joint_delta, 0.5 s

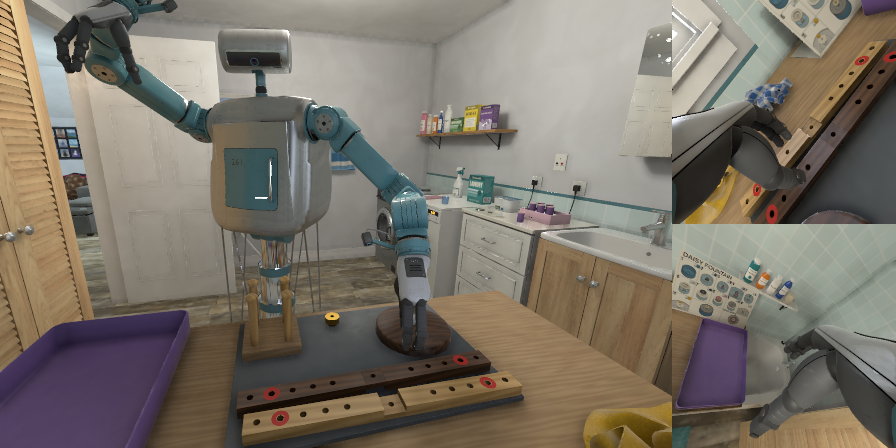R joints 123 20 -79 88 -96 99 -113, 469 -57 570, 0 0 -100, 100 0 0, 96, tips 15 -12 123, 21 106 124, 4 106 125. L joints -3 48 12 91 39 -58 15, 421 545 105, 0 0 -100, -94 -34 0, 46, tips 14 -16 125, 24 -78 126, 6 -78 126. Torso joints 459. Base. Camera 914 589 431, -91 -34 -25, -35 94 0

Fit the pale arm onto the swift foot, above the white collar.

R500500501501501500501500 L761389367226332552571501t500500500i500500500m500500500 B500500500
